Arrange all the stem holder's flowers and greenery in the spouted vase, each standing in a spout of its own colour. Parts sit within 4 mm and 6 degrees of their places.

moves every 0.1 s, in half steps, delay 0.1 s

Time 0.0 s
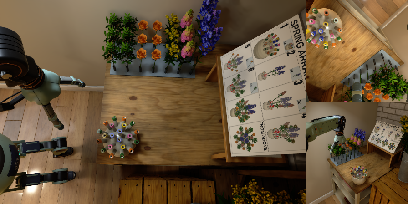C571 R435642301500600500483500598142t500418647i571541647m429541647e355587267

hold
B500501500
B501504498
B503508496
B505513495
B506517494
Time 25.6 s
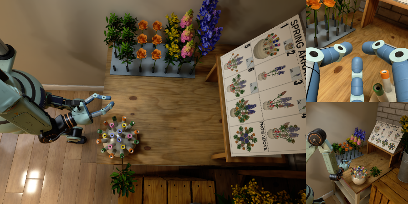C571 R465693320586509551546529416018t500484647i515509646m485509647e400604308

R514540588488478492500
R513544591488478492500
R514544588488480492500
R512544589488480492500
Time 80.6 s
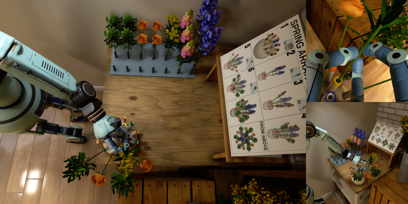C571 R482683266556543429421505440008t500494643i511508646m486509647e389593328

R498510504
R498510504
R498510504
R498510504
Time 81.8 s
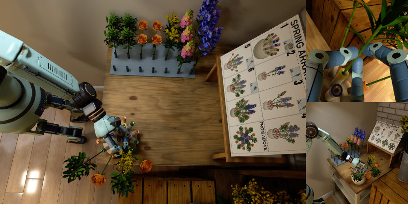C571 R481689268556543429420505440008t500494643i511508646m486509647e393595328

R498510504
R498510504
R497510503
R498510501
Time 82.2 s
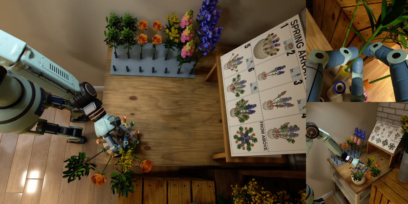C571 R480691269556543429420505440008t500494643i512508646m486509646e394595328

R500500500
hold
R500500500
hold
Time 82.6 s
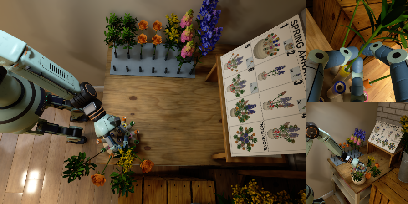C571 R481691269556543429420505440008t500494643i512508646m487509647e394595328

hold
R500500500
Rt500506497i498495498m500499500
R499500498t500501499i499499499m500499500
Rt500498500i501501500m499501500
R499500498t500498500i502500500m498500500
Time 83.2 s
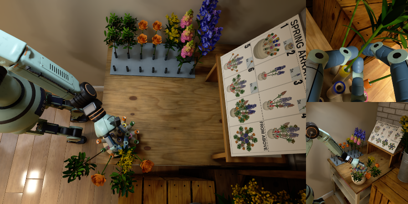C571 R480691268556543429420505440011t500492643i512509646m486510647e394595327

hold
hold
hold
R494494508
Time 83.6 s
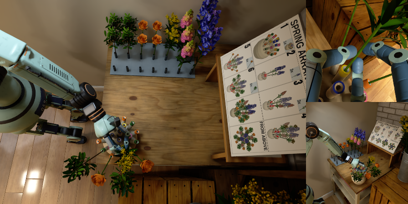C571 R480691268556543429420505440013t500491643i513509647m485510647e394595327

R485490520
R482484531499498498500
R479482544497496500500
R482484565496492498500t500496501m501499500
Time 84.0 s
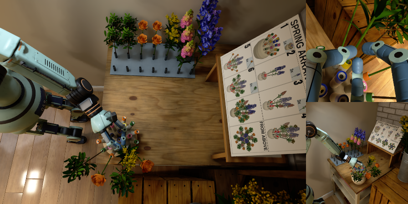C571 R476688275558542430421505438013t500491643i514509647m484510647e389592330

R483490585495490497500t500494502
R486498598495488497500t500494503
R487508602495486497500t500496502i501500500
R489516606493486495500
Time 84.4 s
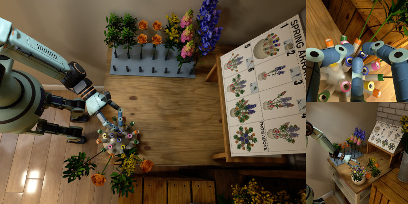C571 R473687295565538434427504431017t500485646i514509647m485509647e385590336

R491522604493486495500
R491528604495486497500t500499500
R490532603495484497500
R487532602495484497500
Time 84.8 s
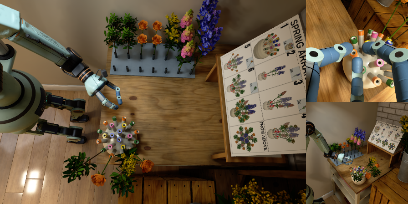C571 R471692318573532439435502424018t500484646i515509647m485509647e390593343

R486532601493484495500
R481532599493482495500
R477532600496480495500
R475530597498480494500
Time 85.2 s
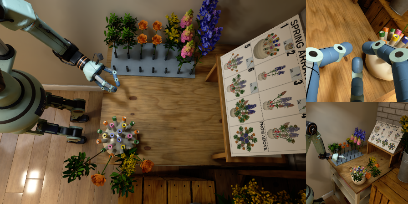C571 R466699340581527448446501416018t500484646i515509647m485509647e397599355

R472532597495480494500
R470532595495478494500
R469530597496478493500
R465528598496476493500
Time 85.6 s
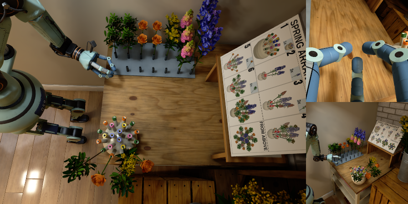C571 R460705362590521461460501408018t500484646i515509647m485509647e400607370

R465526598496476493500
R466526596496476493500
R466524594496476493500
R471520584498478494500
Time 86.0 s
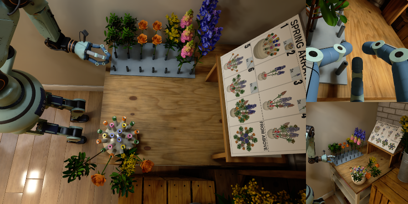C571 R452711383596515477477500403018t500484646i515509647m485509647e398615385

R480516572498480494500
R493510548499486496500
R503506526499492498500
R505504509
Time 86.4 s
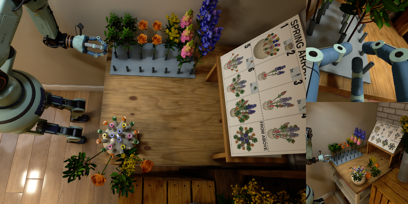C571 R450713395598512487487499401018t500484646i515509647m485509647e396620392

R501502502500498500500
R500500500
hold
R502500499
R507500499
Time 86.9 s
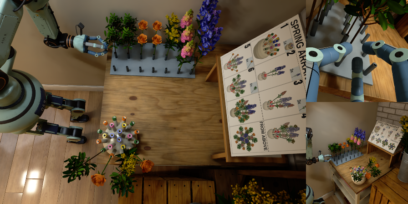C571 R450713395599512488488499401018t500484646i515509647m485509647e397620392

R514500498502500499500
R524500498503500500500
R533500496503500500500
R537500495504502499500
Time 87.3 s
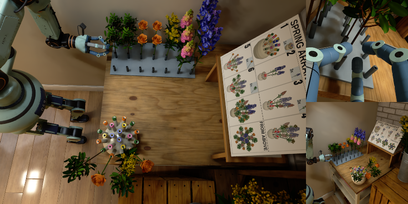C571 R454713395599512488488500401018t500484646i515509647m485509647e399620389

R536500496504500499500
R527502498503500500500
R517502499
R507500499
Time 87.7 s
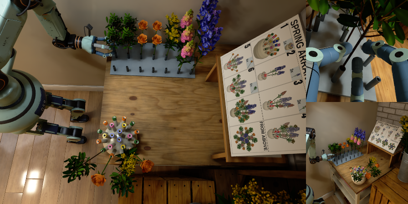C571 R461713394598512487487503401018t500484646i515509647m485509647e402620387

hold
R500500500
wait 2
R498500501
hold
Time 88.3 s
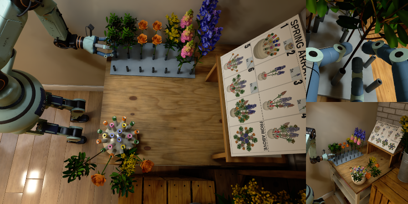C571 R462713394598512487487503401018t500484646i515509647m485509647e402620387

R500502503
hold
R500500500
hold
Rt500504501i497498500m501499500
Rt500509497
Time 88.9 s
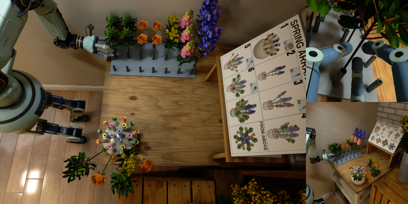C571 R461714394598512487487503401018t500484646i515509647m485509647e402620387

Rt500510496
Rt500511495
Rt500510495
Rt500510495i498497499m501498499
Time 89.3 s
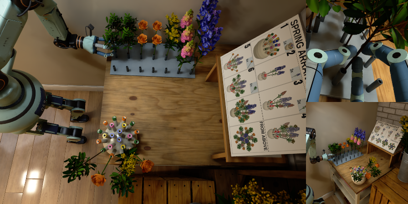C571 R462714394598512487487503401010t500493644i512509647m486509647e402620387

Rt500510495i498495499m501497499
Rt500510494i498493498m502495498
Ri498492498m502494498
Rm502493498
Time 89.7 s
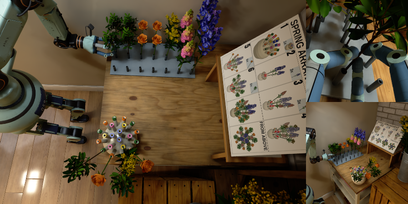C571 R462714395598512487487503401008t500495643i511508647m486509647e402620387

hold
hold
R501500502
R503500503
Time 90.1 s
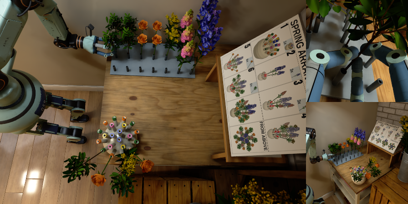C571 R462714395598512487487503401008t500494643i511508647m487508647e402621387

hold
hold
Rt500496499i502501500m501500500
Ri503502500m500499500
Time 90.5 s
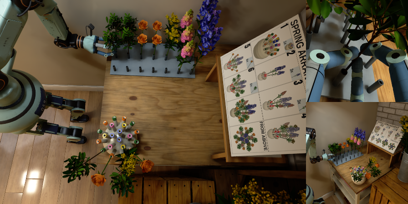C571 R462714395598512487487503401008t500494643i512508647m487508647e402621387

Rt500496500
Rt500495500m500499500
Rt500495500
Rt500495500i499499500
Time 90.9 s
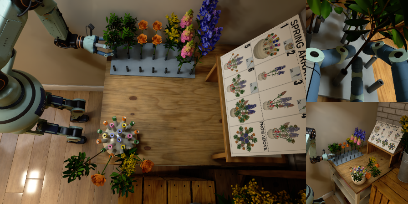C571 R462714395598512487487503401014t500487643i514509647m487508647e402621387

Rt500496502i500499500m499500500
Rt500496503m499501500
Rt500497503i501500500
Rt500498502
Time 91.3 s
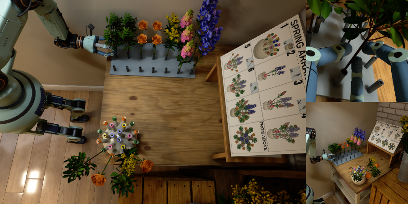C571 R462714395598512487487503401018t500482645i514508647m486508647e402621387

hold
Rm499500500
R502500499
R499500493
R498500488
R498500491
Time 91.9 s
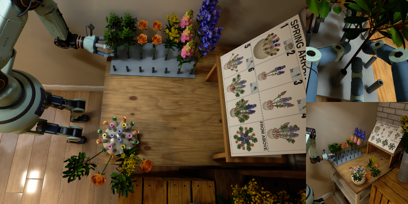C571 R462714394598512487487503401020t500481646i515509647m485508647e402620387

hold
hold
hold
R497500500
R496500501
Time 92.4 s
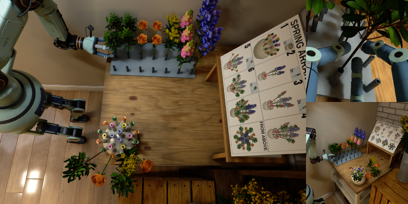C571 R461714393598512487487503401020t500481646i515509647m485508647e402620386

R495500504
R500500506
R502500506
R501500504
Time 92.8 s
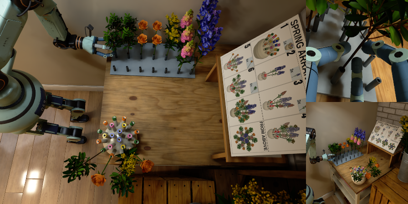C571 R461714394598512487487503401020t500481646i515509647m485508647e402620387

R500500503
hold
hold
hold
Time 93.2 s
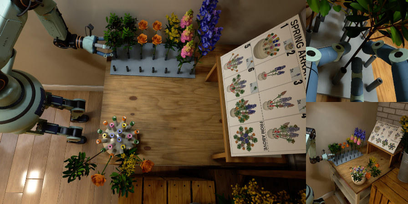C571 R461714395598512487487503401020t500481646i515509647m485508647e402620387

Rt500504501i497498500m502499500
Rt500509498
Rt500509497
Rt500511496
Rt500510496
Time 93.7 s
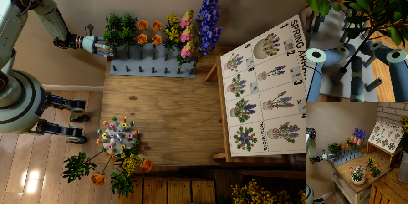C571 R461714394598512487487503401011t500490644i512508647m487508647e402620387

Rt500509496i499499499
Rt500510495i499497499m500498499
Rt500511494i499494498
Ri499492497m500496498
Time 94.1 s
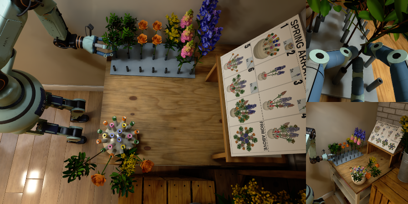C571 R461714395598512487487503401009t500494643i512509647m486510647e402620387

Ri498492497m500494498
Rm501493498
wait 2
R501500502
R504500502
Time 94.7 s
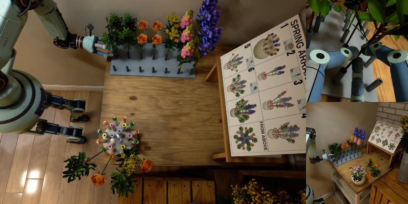C571 R461714395598512487487503401009t500494643i512509647m486509646e402620387

hold
hold
hold
Rt500496499i503502500m498499500
Rm497499500
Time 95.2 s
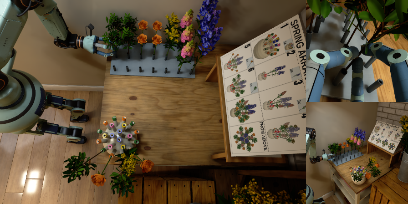C571 R462714395598512487487503401010t500494643i512509646m486509646e402620387

Rt500496500m496498501
Rt500495500i502501500m496498501
Rt500495500i500499500
Rt500495500i499499500m500499500
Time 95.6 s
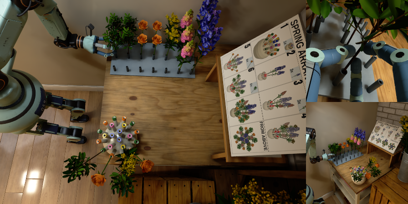C571 R462714395598512487487503401018t500487643i515510646m482507647e402620387

Rt500496501m502501499
Rt500497502i500499500
Rt500497503m502501500
hold
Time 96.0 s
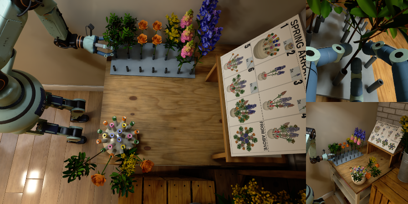C571 R462714395598512487487503401019t500482645i514509646m484508646e402621387

hold
Rm501500500
Ri501500500
R499500493
R498500488
R498500491
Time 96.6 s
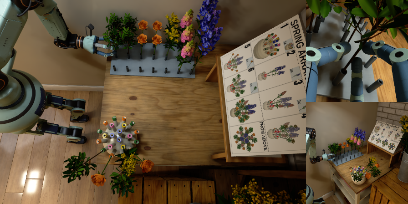C571 R462714394598512487487503401020t500481646i515509646m485508647e402620387

hold
hold
hold
R497500500
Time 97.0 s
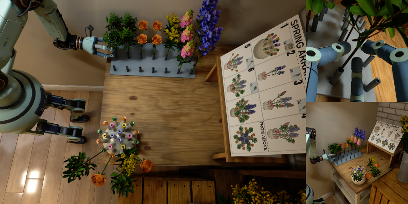C571 R461714393598512487487503401020t500481646i515509647m485508647e402620386

R496500501
R497498503
R500500506
R501500507
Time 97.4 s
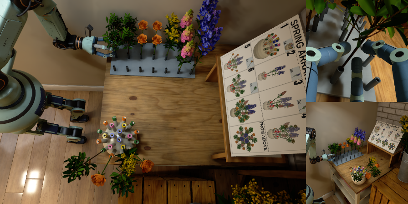C571 R461713394598512487487503401020t500481646i515509647m485508647e402620387

R502500506
hold
hold
hold
R498500501t500506500i497498500m502499500
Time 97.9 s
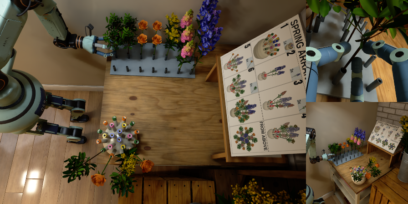C571 R461714395598512487487503401020t500481646i515509647m485508647e402620387

Rt500508498
Rt500509497i497498500
Rt500510496
Rt500509497
